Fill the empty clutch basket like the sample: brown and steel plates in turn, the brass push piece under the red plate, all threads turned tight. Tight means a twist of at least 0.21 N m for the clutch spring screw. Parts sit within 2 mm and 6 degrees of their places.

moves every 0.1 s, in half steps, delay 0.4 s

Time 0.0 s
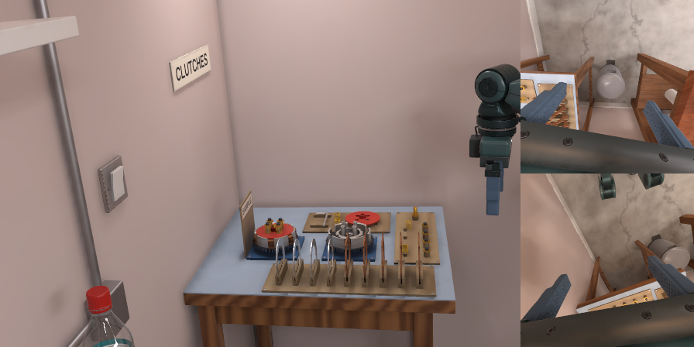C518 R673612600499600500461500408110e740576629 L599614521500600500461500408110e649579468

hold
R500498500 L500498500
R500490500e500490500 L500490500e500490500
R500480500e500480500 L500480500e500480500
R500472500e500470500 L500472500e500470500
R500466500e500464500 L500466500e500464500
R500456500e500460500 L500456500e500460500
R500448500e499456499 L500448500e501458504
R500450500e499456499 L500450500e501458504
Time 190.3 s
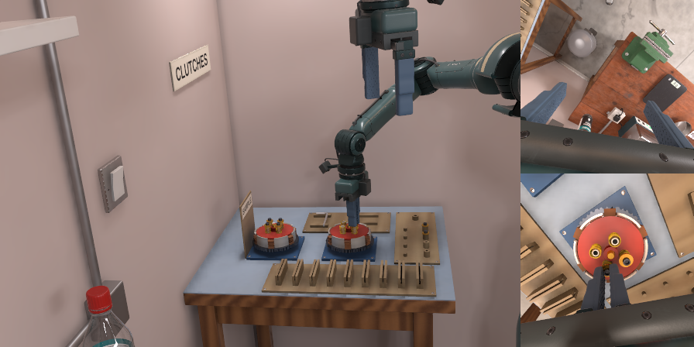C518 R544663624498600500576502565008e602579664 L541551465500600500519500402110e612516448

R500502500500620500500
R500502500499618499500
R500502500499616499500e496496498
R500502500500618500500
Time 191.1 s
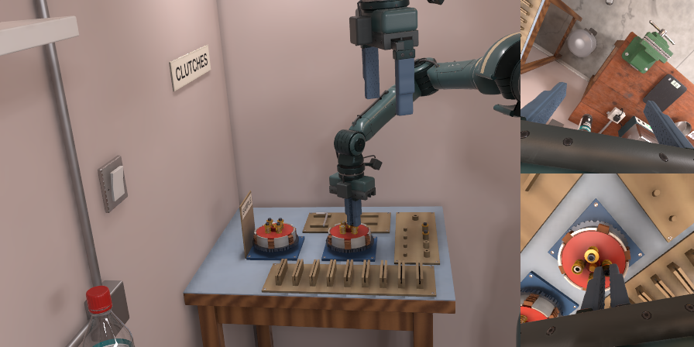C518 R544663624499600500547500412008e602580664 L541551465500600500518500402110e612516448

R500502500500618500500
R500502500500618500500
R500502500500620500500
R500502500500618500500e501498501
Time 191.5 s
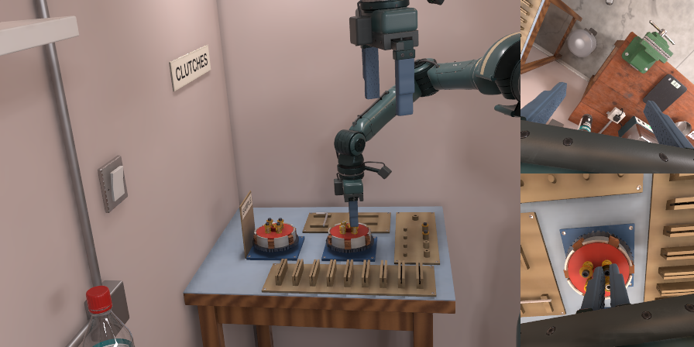C518 R544663624499600500472499404008e602581664 L541551465500600500519500402110e612516448

R500502500500620500500
R500502500500620500500
R500500500500610500500
R500500500500568500500
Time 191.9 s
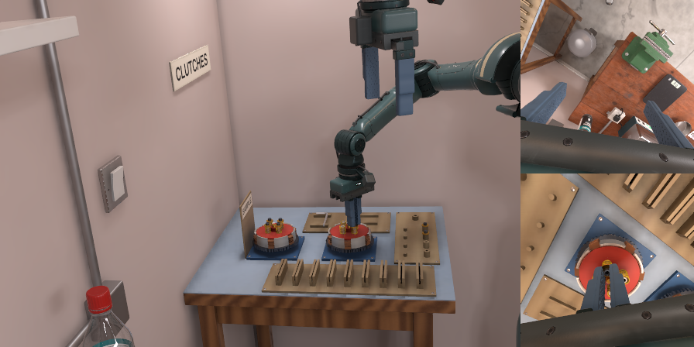C518 R544663624499600500404499472009e602581664 L541551465500600500519500402110e612516448

R500500500500526500500
hold
hold
R500500500500450500510
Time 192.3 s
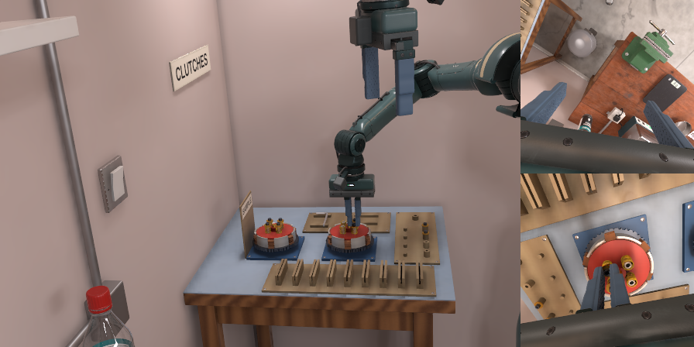C518 R544663624499600500406499535008e602582664 L541551465500600500519500402110e612516448

R500498500500400500508e497492500
R500498500500384500500
R499498501500384500500
R501500501500382500500
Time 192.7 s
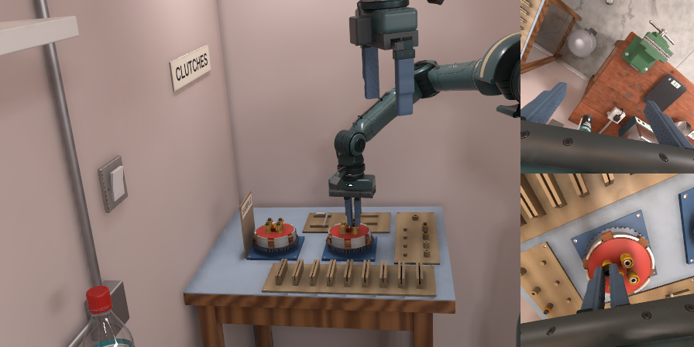C518 R544663624499600500402499521009e602582664 L541551465500600500519500402110e612516448

R500500500500382500500
R500500500500382500500
R500500500500380500500
R500500500500382500500
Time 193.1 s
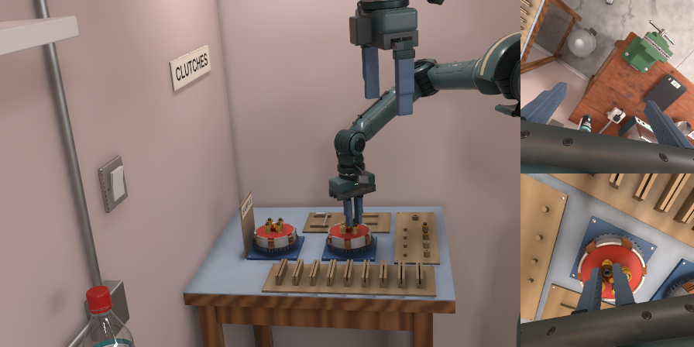C518 R544663624499600500428499430016e602581664 L541551465500600500518500402110e612516448

R500500500500382500500e497494500
R500500500501382499500
R500500500501384499500
R500502500500384500500
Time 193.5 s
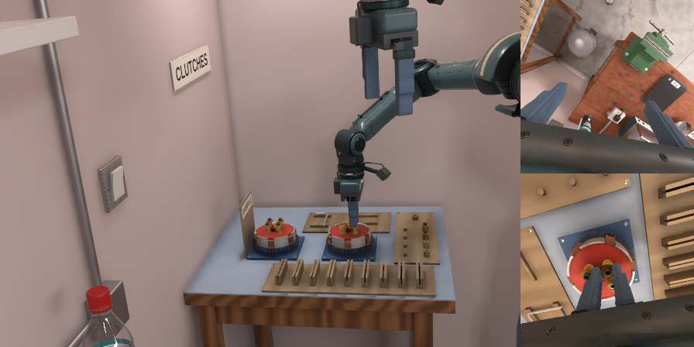C518 R544663624498600500498500400016e602581664 L541551465500600500519500402110e612516448

R500502500500398500484
R501502501500480500500
R500502500500568500500
R500500500500610500500
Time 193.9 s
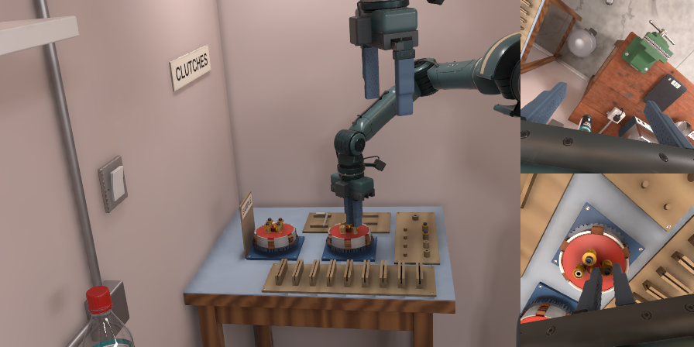C518 R544663624499600500582501443016e602580664 L541551465500600500519500402110e612516448

R500500500500620500500e497494500
R500500500500618500500
R499500501500618500500
R499500501500618500500
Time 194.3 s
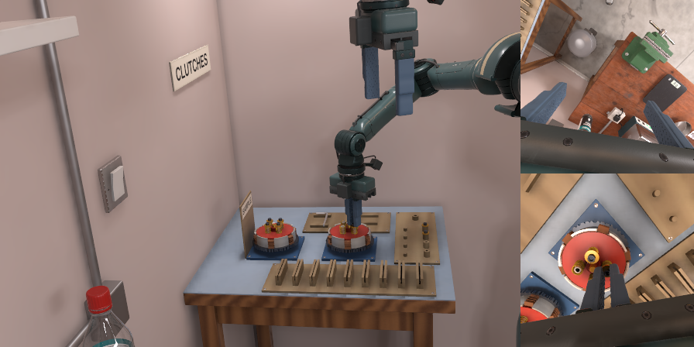C518 R544663624499600500547501412009e602581664 L541551465500600500519500402110e612516448

R499500501500620500500
R501500501500620500500
R501500501501618501500
R501500501501618501500
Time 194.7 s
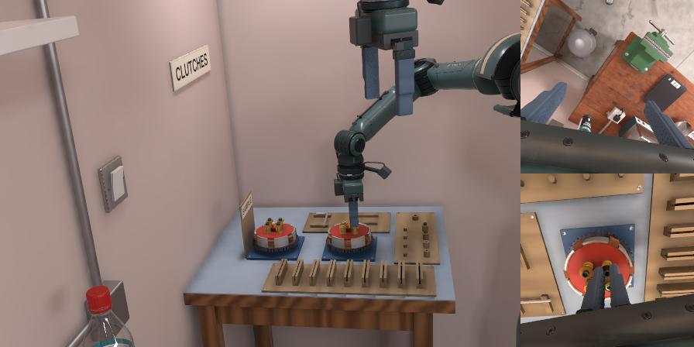C518 R544663624499600500461499408009e602580664 L541551465500600500519500402110e612516448

R501500501500618500500
R500500500500618500500
R500500500500610500500e496496498
R500500500500570500500
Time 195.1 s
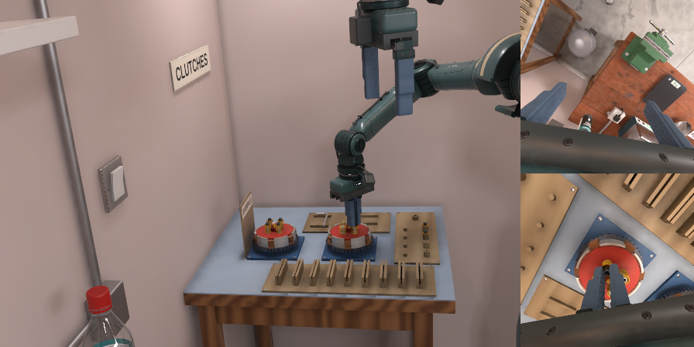C518 R544663624498600500408498462008e602581664 L541551465500600500519500402110e612516448

hold
hold
hold
R500500500500456500510
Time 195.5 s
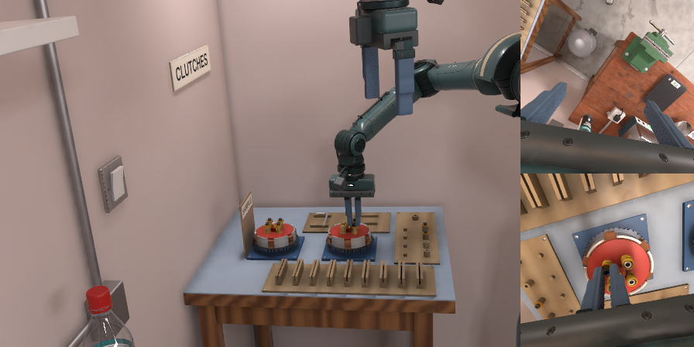C518 R544663624499600500406499534009e602581664 L541551465500600500518500402110e612516448

R500498500500410500507
R500498500500392500500
R500498500500390500500
R500500500500392500500
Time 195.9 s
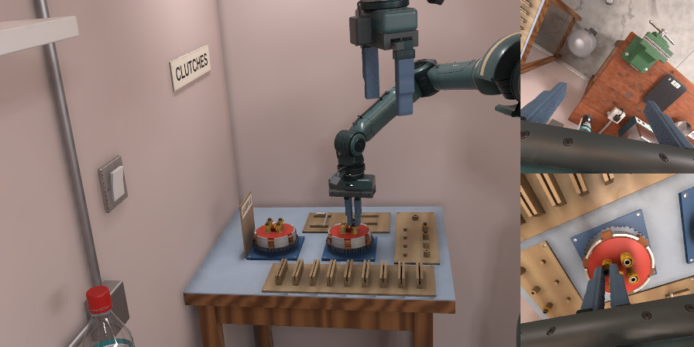C518 R544663624499600500403499523009e602581664 L541551465500600500519500402110e612516448

R500500500500392500500
R500500500500390500500
R500500500499390499500
R500500500499392499500e497494500
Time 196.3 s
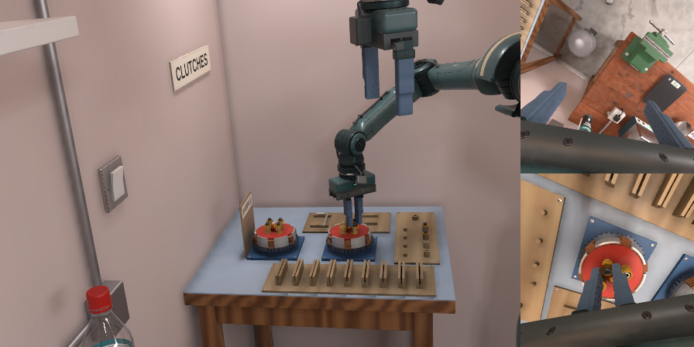C518 R544663624498600500422499437015e602581664 L541551465500600500519500402110e612516448

R500500500500392500500
R500500500500392500500
R501502499501390499500
R500500500500392500500
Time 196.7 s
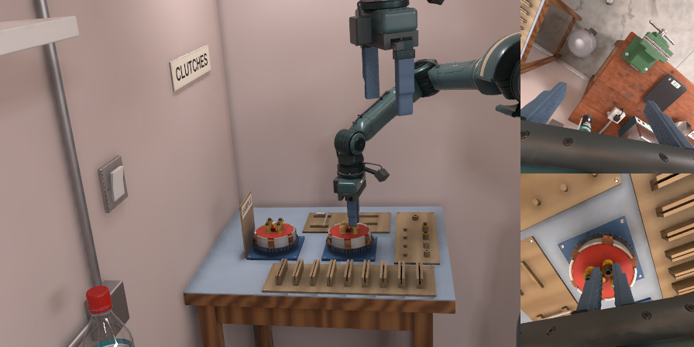C518 R544663624499600499483499401015e602580664 L541551465500600500519500402110e612516448

R500500500500392500500
R500500500500392500500
R499500499500390500500
R500500500500392500500e497492500
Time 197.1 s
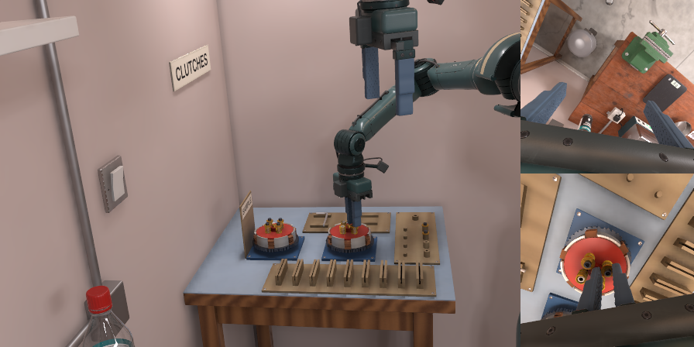C518 R544663624499600500560500420015e602580664 L541551465500600500519500402110e612516448

R500500500500392500500
R500498500500392500500
R501500501500392500500
R500502500500390500500
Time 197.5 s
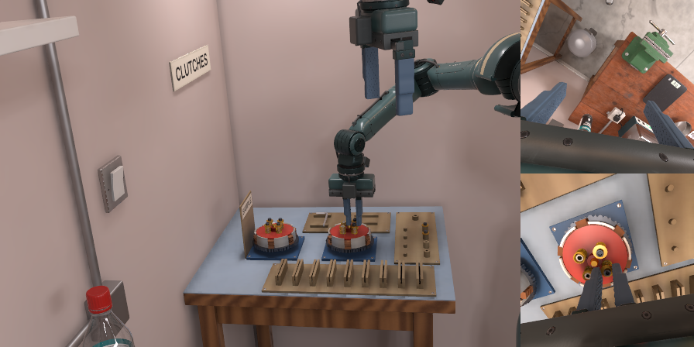C518 R544663624499600500600501499015e602580664 L541551465500600500518499402110e612516448

R500504500500406500484
R500502500500484500500
R500500500500564500500
R501500501500600500500
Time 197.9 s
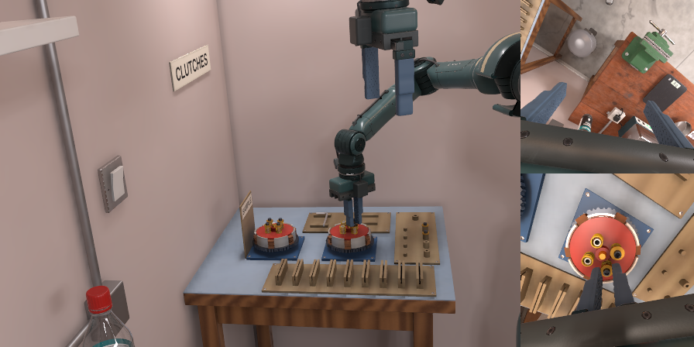C518 R544663624499600500570501572015e602580664 L541551465500600500519500402110e612516448

R500500503500608500500
R501500501500610500500e496496498
R501500501501610499500
R500500500500610500500
